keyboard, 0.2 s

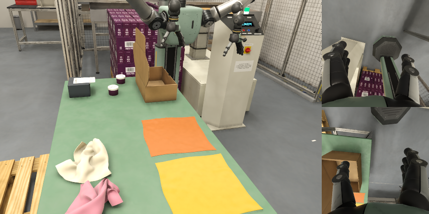R 90 374 1541, 1 100 -1, 90 0 44, 126, tips 0 -75 145, 23 74 147, 0 74 147, -23 74 147. L 549 461 1709, 0 100 0, -89 0 -45, 126, tips 0 76 145, 23 -74 147, 0 -74 147, -23 -74 147. Base. Camera 587, 2 48 88, 100 -4 0

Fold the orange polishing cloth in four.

B 50 22 0.1
